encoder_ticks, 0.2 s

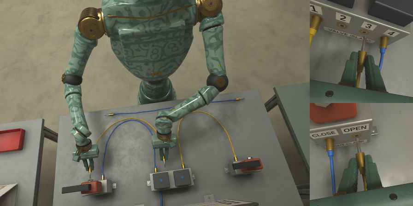R joints 19 37 -18 89 43 -67 -147, 550 -390 77, 64 -8 -77, 1 -99 11, 14. L joints 60 8 -90 75 40 -73 -72, 551 -22 77, 64 -11 -76, -1 -99 14, 15. Torso joints 474. Base. Camera 707 -40 1083, -41 1 -91, 13 99 -5
2261,2473,1839,3056,2533,1290,380,14,2736,2135,1019,2900,2508,1218,1224,15,474,0,0,2048

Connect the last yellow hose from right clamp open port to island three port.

2261,2473,1839,3056,2533,1290,380,0,2735,2133,1019,2895,2507,1220,1223,0,474,0,0,2048
